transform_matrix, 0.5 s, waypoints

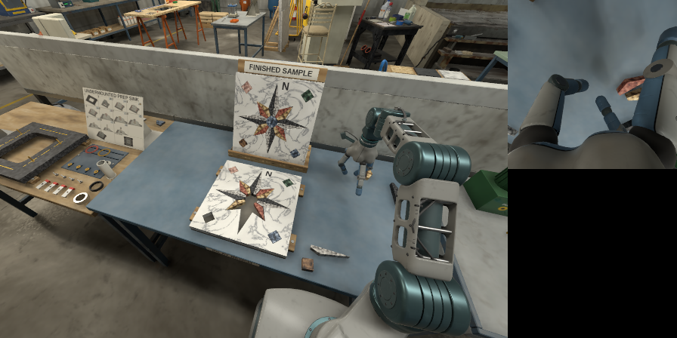R 678 -41 73, -1 1 -100, 15 -99 -1, 25, tips 0 -22 158, 124 0 139, 0 22 157, -124 0 138. Base. Camera 16 187 693, 65 21 -73, 30 -95 0
matrix: 0.989 0.150 -0.009 0.678 0.150 -0.989 0.009 -0.041 -0.008 -0.010 -1.000 0.073; gripper: 0.025; thumb: 0.000 -0.022 0.158; index: 0.124 0.000 0.139; middle: 0.000 0.022 0.157; ring: -0.124 0.000 0.138
base: 0.000 0.000 0.000

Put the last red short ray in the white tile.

matrix: 0.986 -0.170 0.000 0.748 -0.170 -0.986 0.000 -0.098 0.000 0.000 -1.000 0.053; thumb: 0.000 -0.022 0.157; index: 0.123 0.000 0.139
